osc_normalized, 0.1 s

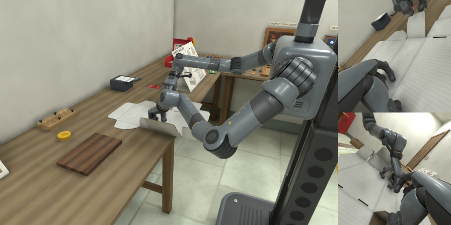R 621 -157 849, 2 37 -93, 1 93 37, 28, tips 17 16 107, 27 78 109, 6 44 75, -13 40 67. L 603 35 781, -1 0 -100, -88 48 1, 26, tips 17 -17 107, 27 -74 108, 6 -44 75, -13 -40 67. Base. Camera 181 955 1395, 32 -82 -47, -93 -38 2

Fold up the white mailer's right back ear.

[0.000, 0.059, -0.004, -0.017, 0.003, 0.007, 0.43, 0.000, 0.000, 0.000, 0.000, 0.000, 0.000, 0.000, 0.000, 0.000, 0.000, 0.000, 0.000, 0.002, -0.001, 0.000, 0.000, 0.000, 0.000, 0.34, 0.000, 0.000, 0.000, 0.000, 0.000, 0.000, 0.000, 0.000, 0.000, 0.000, 0.000, 0.000, 0.000, 0.000, 0.002]
